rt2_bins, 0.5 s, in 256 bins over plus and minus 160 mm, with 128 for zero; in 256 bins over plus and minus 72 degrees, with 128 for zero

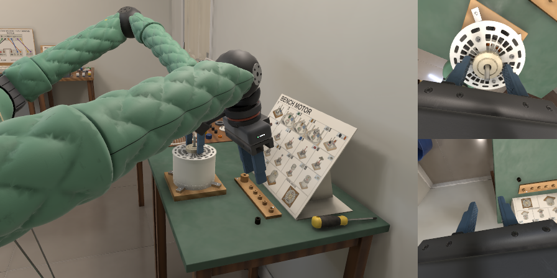R 745 -372 240, 26 5 -96, -18 98 1, 40. L 694 24 144, 0 0 -100, 32 -95 0, 62. Camera 511 -947 540, 21 91 -35, 98 -22 3

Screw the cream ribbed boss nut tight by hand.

0 128 128 128 128 128 128 163 128 128 128 128 128 235 111
